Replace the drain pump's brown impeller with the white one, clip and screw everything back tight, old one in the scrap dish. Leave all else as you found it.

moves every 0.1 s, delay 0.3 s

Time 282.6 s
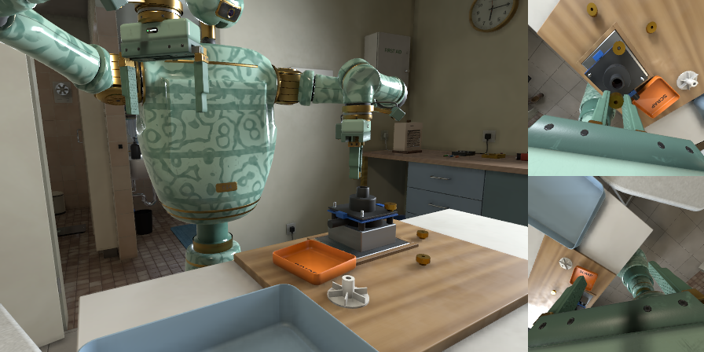C509 R460494379500600500403500524110e389450382 L553531434499600500458499409022e594480493

L544526488500520499500
L542529488500520499500
L539534489500520499500
L536538490499520499500
L530541491499520499500
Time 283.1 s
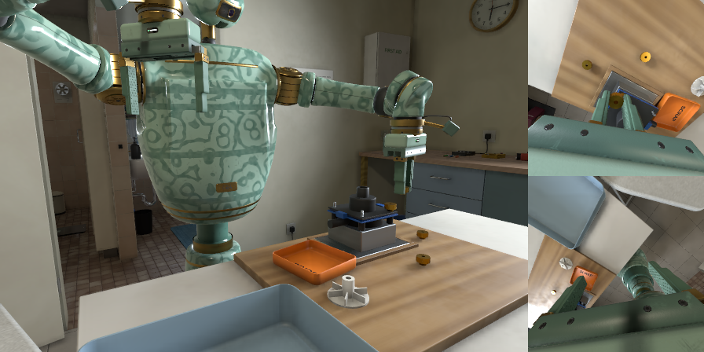C509 R461494379500600500403500524110e389450382 L580540427499600500426500433022e594485498

L525544493499520499500
L515540496499520499500
L508534498499520499500
L503523500500520499500
L499514500500519500500
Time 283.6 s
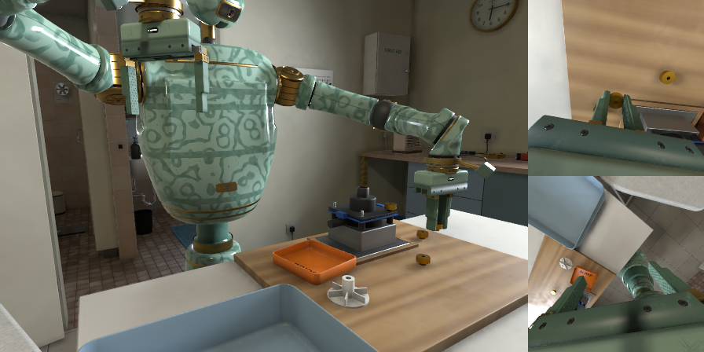C509 R461494379500600500403500524110e389450382 L597561423499600500407499464022e591495494

L499506500500512500500
L499503500
hold
hold
hold
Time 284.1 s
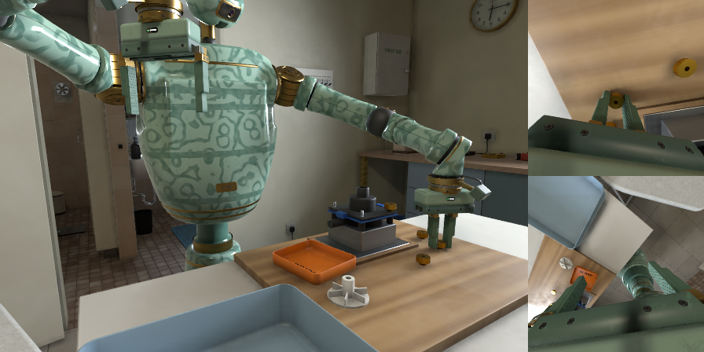C509 R460494379500600500403500524110e390450382 L599569422500600500400500492023e588501492

hold
hold
L500500500500500500500
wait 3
L499500500500500500514
hold
hold
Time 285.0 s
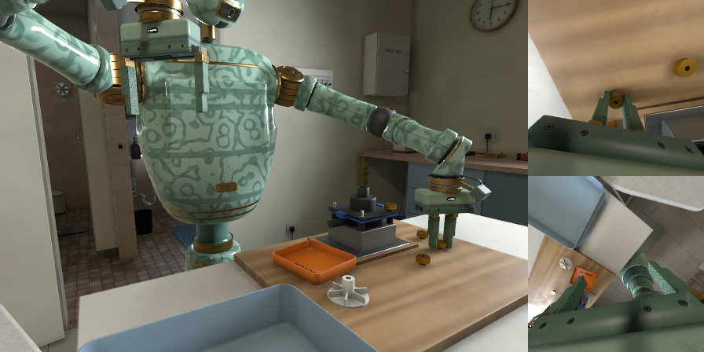C509 R460494379500600500403500524110e390450382 L599569422500600500400500493022e589501492

L500495501500505500500
L499488501500513500500
L496475500499519500500
L493462501499520500500
L486455503500520500500
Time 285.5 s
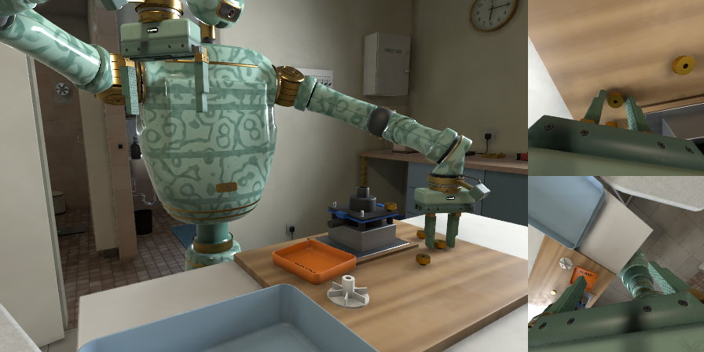C509 R461494379500600500403500524110e390450382 L599568422500600500400500499036e589500492

L477456506500520500500
L468459508500520500500
L463464510500520500500
L460473510501520500500
L460484510501520500500
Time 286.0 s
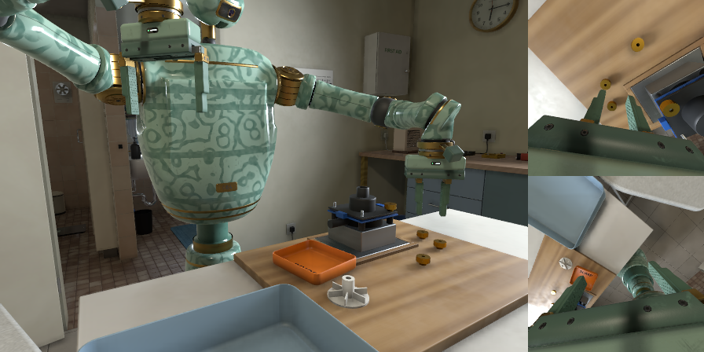C509 R460494379500600500403500524110e390450382 L591548424500600499406501535036e592493496

L468496508501520501500
L481505505500520501500
L492507503500529500500
L497504502500542500500
L499500500500548500500
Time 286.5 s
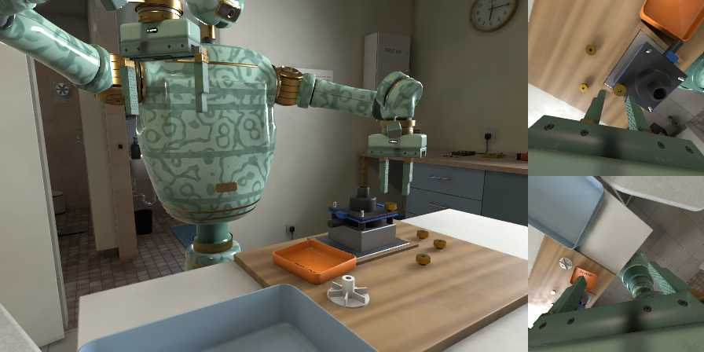C509 R460494379500600500403500524110e390450382 L573539428500600500425500566036e593489497

L499500500500550500500
L500500500500551500500
L500500501500551500500
L500499501500551500500
L499500501500551500500e496511500
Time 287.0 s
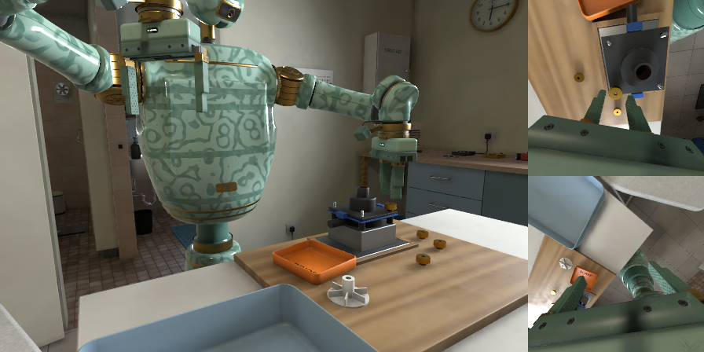C509 R460494379500600500403500524110e390450382 L571541428500600500486500599036e592493497

L500500500499551499500
L500500500499550499500
L500499501500536500500
L500500501500517500500
hold
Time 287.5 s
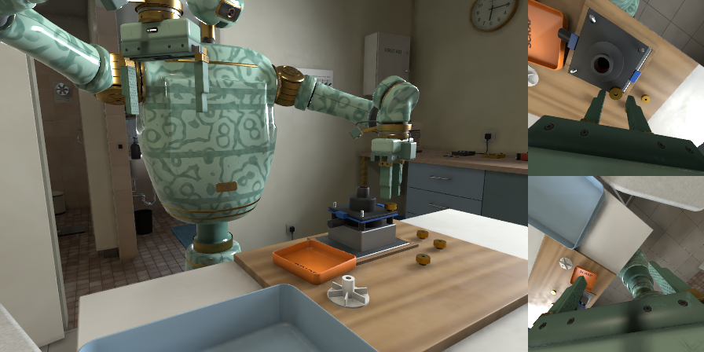C509 R460494379500600500403500524110e389449382 L571541428500600500578500563036e591497497

hold
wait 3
L499504500500501500500
L499509500500502500500
L499513500500503500500
L500514500500504500500
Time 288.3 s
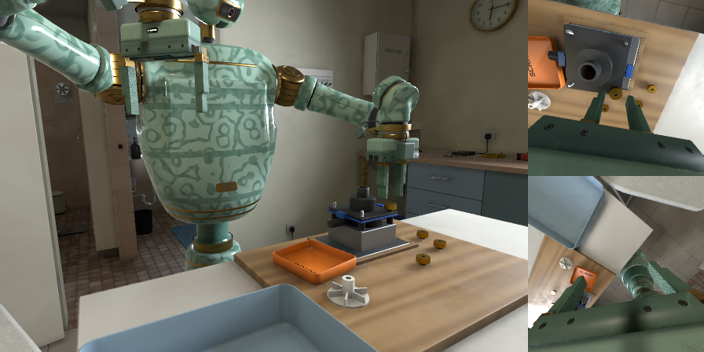C509 R460494379500600500403500524110e390449382 L571541428500600500590500543036e590499497

L500513500500504500500
L500510500500503500500
hold
L500501501
hold
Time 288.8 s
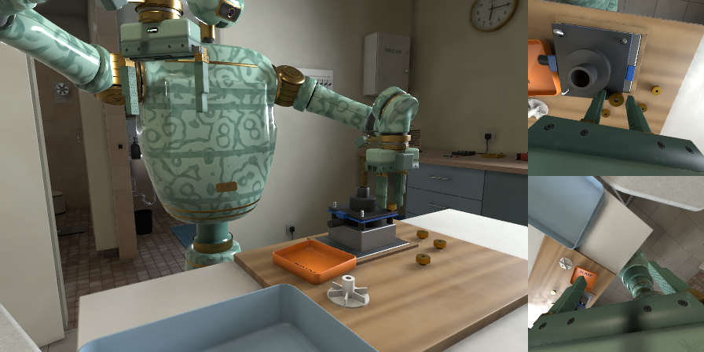C509 R461494379500600500403500524110e390449382 L571547428500600500593500537036e589503497

L500499501500500500464
hold
hold
L499500500
L499500500500488500500
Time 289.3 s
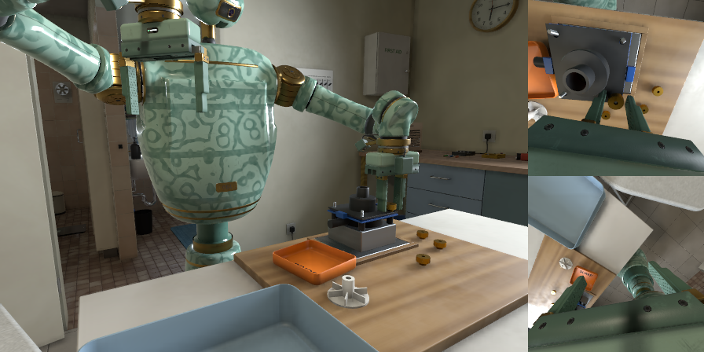C509 R460494379500600500403500524110e390449382 L571548428500600500593500536035e588503498

L499500500500466500500
L499499500500449500500
L500499500500444500500
L500499500500444500500e502496499
L500499500500444500500
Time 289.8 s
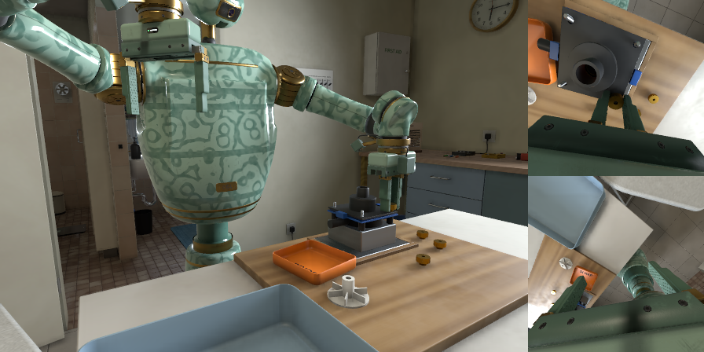C509 R461494379500600500403500524110e390449382 L571548428500600500583500556024e589502498

L500499500500444501500
L500499500500444501500
L500499500500443500500
L500499501501443500500
L500499501501443501500
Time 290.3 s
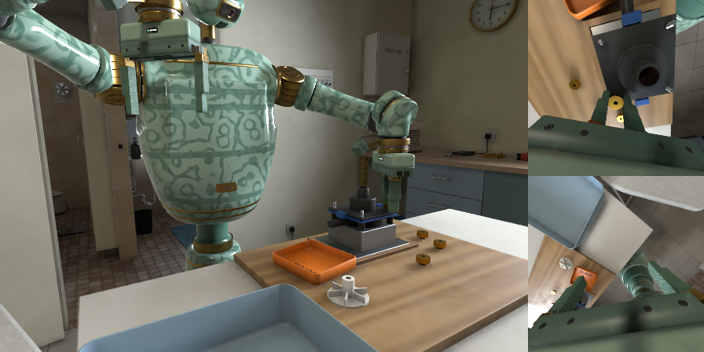C509 R460494379500600500403500524110e389450382 L571548428500600499485501599024e590499497

L500499501501444501500
L499499501500444500500
L499499501500445500500
L499499501500443501500
L499499501500443501500
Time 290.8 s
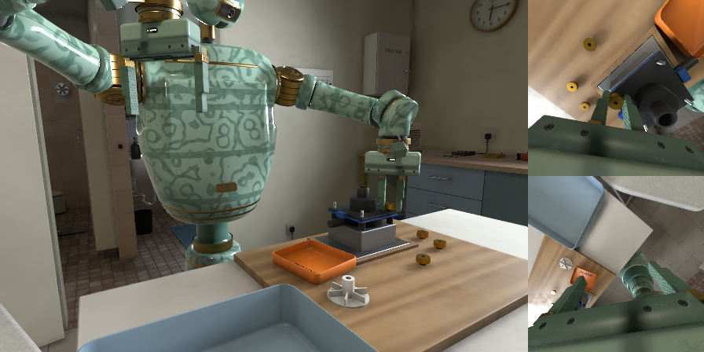C509 R460494379500600500403500524110e390450382 L572548428500600500407500537024e592495497

L498499501500444501500
L498499501500444501500
L498499501500443501500
L498499501500443501500e500498500
L497499501500444501500
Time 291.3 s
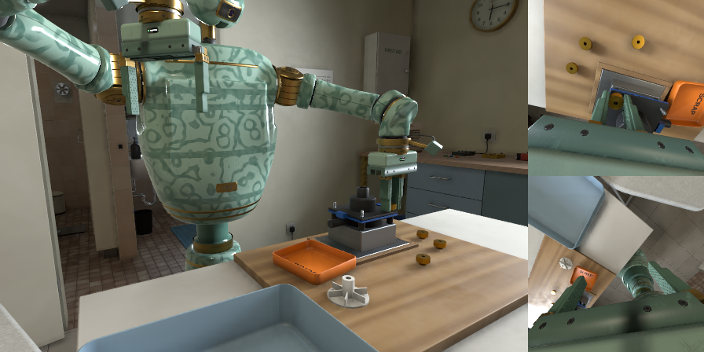C509 R461494379500600500403500524110e390450382 L572548428501600500420500440024e593491496

L497499500499444501500
L497499500499457501500
L497499500499478501500
hold
hold
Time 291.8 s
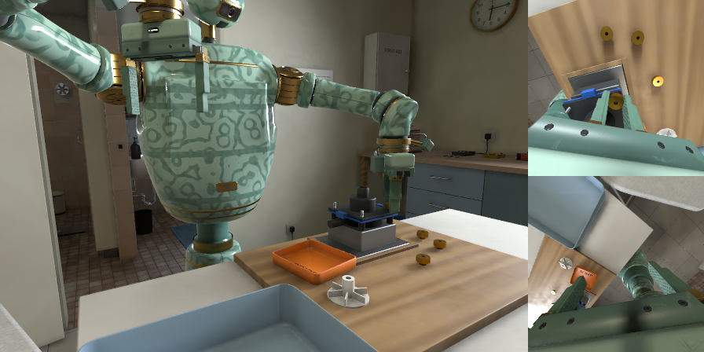C509 R461494379500600500403500524110e390449382 L572548428501600500510500401024e593489496

L499499500500500500500
hold
hold
hold
L498499500500524500510
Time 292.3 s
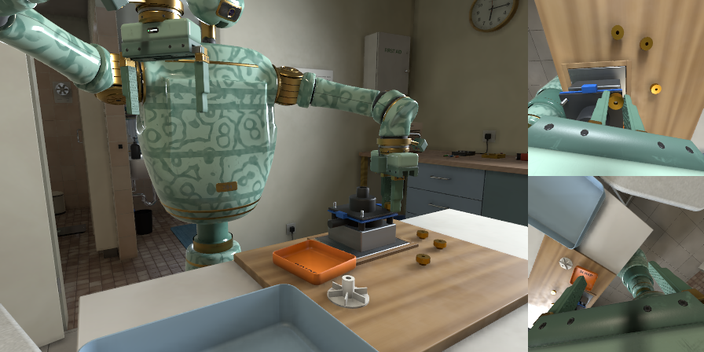C509 R461494379500600500403500524110e389449382 L572548428500600500522500402024e593489496

L497499499500546500506
L497499500500555500500
L499500501500555500500
L501500501500554500500
L500500500500555500500
L500499500500555500500
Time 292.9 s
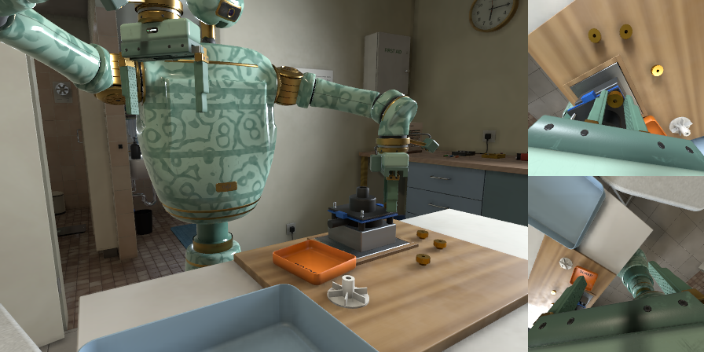C509 R460494379500600500403500524110e389449382 L571548428500600500470500405030e593490496

L500499501500554500500
L500500501500555500500
L500500500500555500500
L500500500500554499500
L500500501499555499500
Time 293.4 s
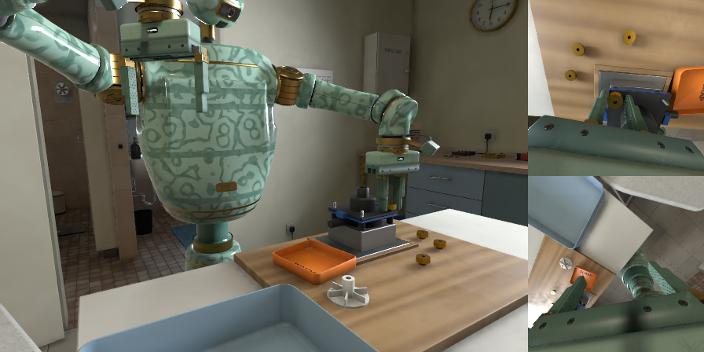C509 R460494379500600500403500524110e389449382 L571548428500600500403500474030e592492497

L499499501499555500500e497509502
L500500501500555500500
L500500500500555500500
L500500500500554499500
L500500501500555499500
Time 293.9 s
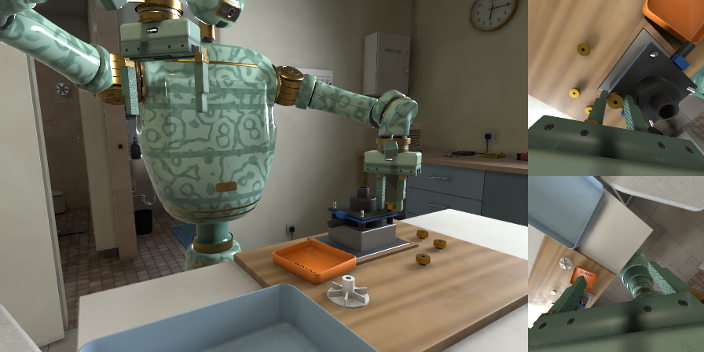C509 R460494379500600500403500524110e389449382 L571548428500600499427500568030e591496497

L500499501499555500500
L499500501500555500500
L500500500500554500500
L500500500500554500500e496510500
L500499500499554500500
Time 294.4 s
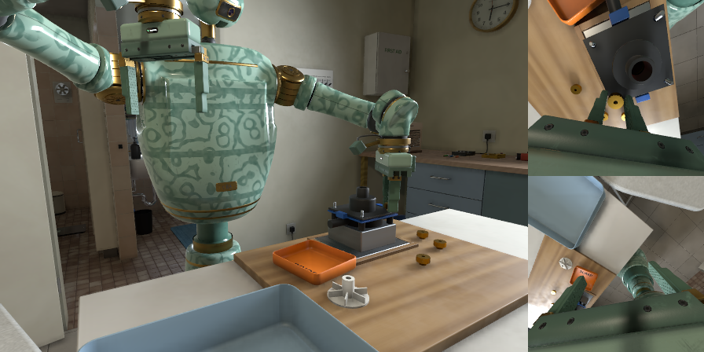C509 R460494379500600500403500524110e389449382 L572548428500600500509500600030e590499497

L500500501499554500500
L500500501499554500500
L500500501500555500500
L500499501500555499500e495510499
L500500500499554500500
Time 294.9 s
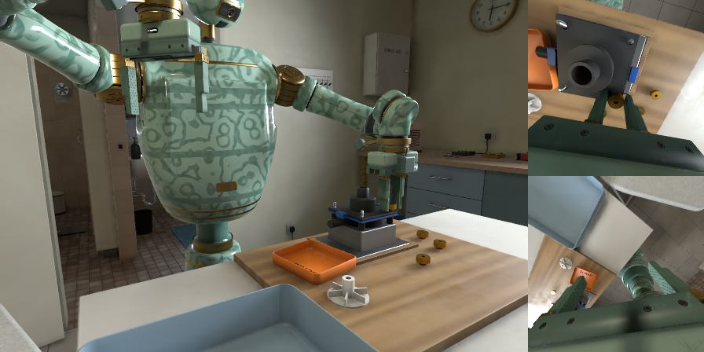C509 R460494379500600500403500524110e389449382 L572548428500600500593500538030e588503498

L500500500499547500487
L500499500500510500500
L500499501501469500500
L499499501500449500500
L499499500500444500500
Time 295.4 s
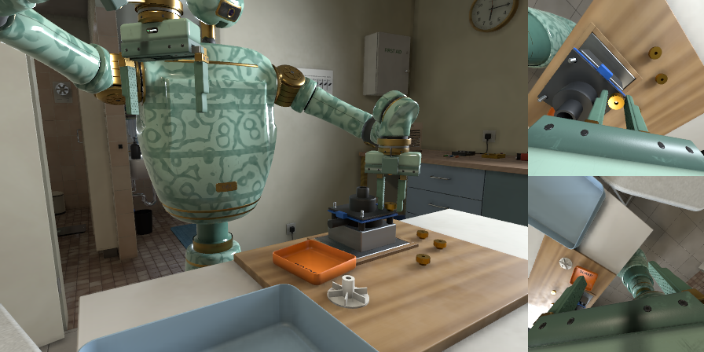C509 R460494379500600500403500524110e389449382 L572548428500600499583500445028e586508498

L499499500501444500492e503493499
L499499500501444501500
L500499500500444501500
L500499500500445500500
L500499500500445500500
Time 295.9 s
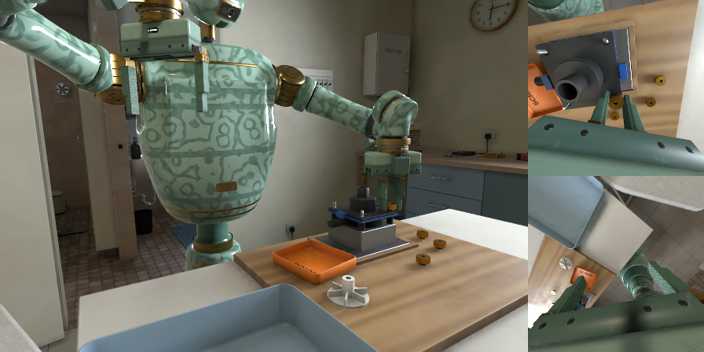C509 R461494379500600500403500524110e389449382 L572548428500600500598500521024e588504498

L500499500500444500500
L500499500500443500500
L500499500500444500500
L500499500500444501500e502496499
L500499500500445501500
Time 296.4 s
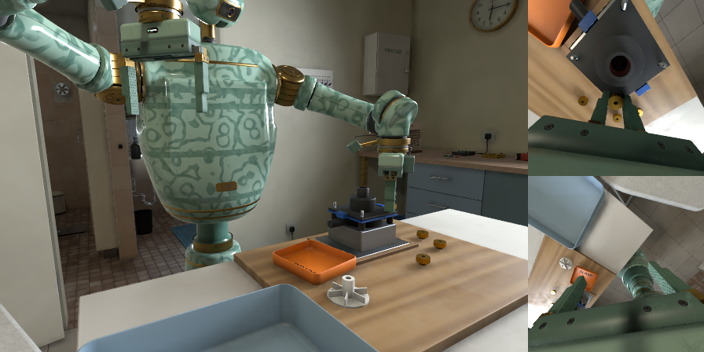C509 R460494379500600500403500524110e389449382 L571548428500600500533500594024e590499497

L500499501500445500500
L500499501501445500500
L500498501501444501500
L500498501500444501500
L499498501500444500500
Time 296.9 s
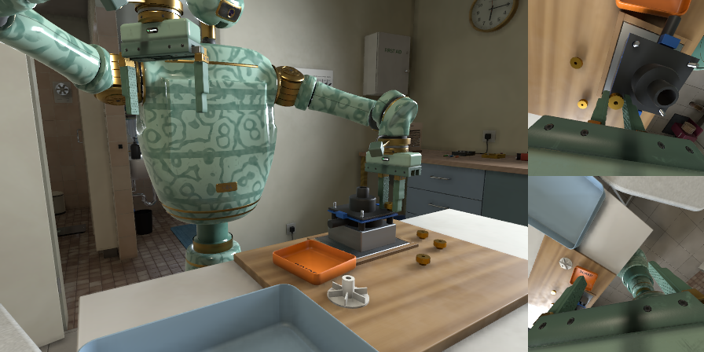C509 R460494379500600500403500524110e389450382 L571548428500600499437501577024e591496497

L499498501500444500500
L499498501500444501500
L499498501500444501500
L499498501500445501500
L499498501500444501500
